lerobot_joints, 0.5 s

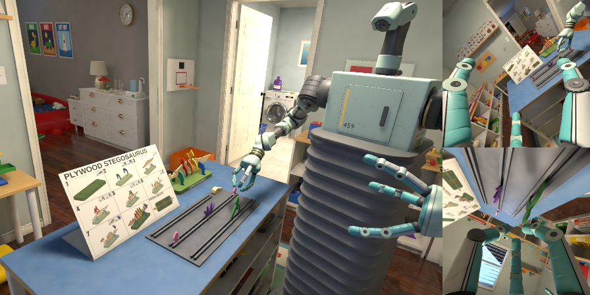R joints -60 33 23 133 54 -32 -92, 241 -372 147, 75 16 -64, -21 98 -1, 23, tips 0 -20 147, 17 10 146, -17 10 146. L joints 71 69 -90 111 -15 46 142, 438 149 415, 12 -99 -7, -98 -11 -16, 142, tips 0 82 147, 71 -41 147, -71 -41 147. Torso joints 488. Base. Camera 989 287 652, -65 -69 -32, -74 67 7
{"right_j1.pos": -59.8, "right_j2.pos": 33.2, "right_j3.pos": 23.4, "right_j4.pos": 132.6, "right_j5.pos": 53.6, "right_j6.pos": -31.6, "right_j7.pos": -92.4, "right_grip.pos": 16, "right_thumb_x.pos": 0.0, "right_thumb_y.pos": -19.6, "right_thumb_z.pos": 147.0, "right_index_x.pos": 17.1, "right_index_y.pos": 10.1, "right_index_z.pos": 146.5, "right_middle_x.pos": -17.1, "right_middle_y.pos": 9.8, "right_middle_z.pos": 146.5, "left_j1.pos": 71.1, "left_j2.pos": 68.7, "left_j3.pos": -89.9, "left_j4.pos": 110.8, "left_j5.pos": -14.5, "left_j6.pos": 46.3, "left_j7.pos": 141.7, "left_grip.pos": 100, "left_thumb_x.pos": 0.0, "left_thumb_y.pos": 82.0, "left_thumb_z.pos": 146.6, "left_index_x.pos": 71.1, "left_index_y.pos": -41.1, "left_index_z.pos": 146.5, "left_middle_x.pos": -71.1, "left_middle_y.pos": -41.1, "left_middle_z.pos": 146.5, "t1.pos": 487.9, "forward.pos": 0.0, "left.pos": 0.0, "turn_left.pos": 0.0}

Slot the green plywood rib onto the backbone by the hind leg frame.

{"right_j1.pos": -59.7, "right_j2.pos": 35.9, "right_j3.pos": 21.2, "right_j4.pos": 132.9, "right_j5.pos": 54.0, "right_j6.pos": -31.3, "right_j7.pos": -93.6, "right_grip.pos": 16, "right_thumb_x.pos": 0.0, "right_thumb_y.pos": -20.2, "right_thumb_z.pos": 146.1, "right_index_x.pos": 16.5, "right_index_y.pos": 10.3, "right_index_z.pos": 146.5, "right_middle_x.pos": -16.8, "right_middle_y.pos": 10.0, "right_middle_z.pos": 146.7, "left_j1.pos": 71.2, "left_j2.pos": 68.8, "left_j3.pos": -89.9, "left_j4.pos": 110.9, "left_j5.pos": -14.5, "left_j6.pos": 46.3, "left_j7.pos": 141.8, "left_grip.pos": 100, "left_thumb_x.pos": 0.0, "left_thumb_y.pos": 82.0, "left_thumb_z.pos": 146.6, "left_index_x.pos": 71.1, "left_index_y.pos": -41.1, "left_index_z.pos": 146.5, "left_middle_x.pos": -71.1, "left_middle_y.pos": -41.1, "left_middle_z.pos": 146.5, "t1.pos": 487.5, "forward.pos": 0.0, "left.pos": 0.0, "turn_left.pos": 0.0}
